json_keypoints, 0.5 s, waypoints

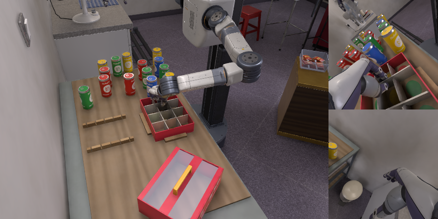R 480 -288 1133, 0 0 -100, 100 0 0, 96, tips 15 -12 123, 21 106 124, 4 106 125, -13 107 122, -28 104 102. L 435 384 880, 0 -9 -100, -5 99 -9, 0, tips 15 -40 124, 23 -51 125, 7 -53 125, -10 -43 56, -22 -42 51. Camera 736 1254 1649, -26 -71 -66, -94 34 0
{"right": {"points": [480.2, -287.7, 1253.0, 422.2, -287.7, 1133.0, 538.2, -287.8, 1132.9], "thumb": [14.9, -12.0, 123.1], "index": [21.1, 105.6, 124.2], "middle": [3.9, 106.3, 125.3], "ring": [-12.5, 106.7, 121.6], "little": [-28.1, 104.4, 102.2]}, "left": {"points": [435.2, 395.5, 999.9, 434.9, 394.3, 879.5, 436.0, 374.4, 881.4], "thumb": [14.9, -39.6, 123.8], "index": [23.0, -51.3, 125.3], "middle": [6.6, -52.6, 124.9], "ring": [-10.1, -42.6, 55.8], "little": [-22.2, -41.5, 51.2]}}

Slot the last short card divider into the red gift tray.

{"right": {"points": [479.8, -287.9, 1253.2, 421.8, -287.9, 1133.2, 537.8, -287.9, 1133.2]}, "left": {"points": [434.6, 395.5, 994.6, 434.6, 394.4, 874.2, 435.7, 374.5, 876.1], "thumb": [13.9, -39.6, 123.8], "index": [23.0, -50.3, 125.3], "middle": [6.7, -51.6, 124.9], "ring": [-10.6, -42.1, 56.3], "little": [-21.8, -41.5, 51.2]}}
